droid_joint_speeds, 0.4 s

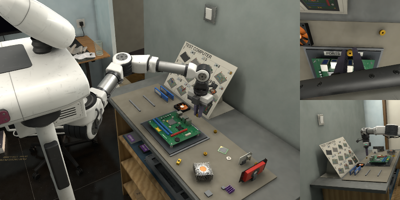R joints -45 103 94 90 77 86 -60, 795 -6 79, 1 1 -100, 27 -96 0, 14. Torso joints 596. Base. Camera 84 -765 827, 42 72 -55, 86 -50 0

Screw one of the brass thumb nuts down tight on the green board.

[-0.26, 0.13, -0.02, 0.16, -0.12, -0.03, -1.39, 1.00, -0.001, 0.000, 0.000, 0.000]
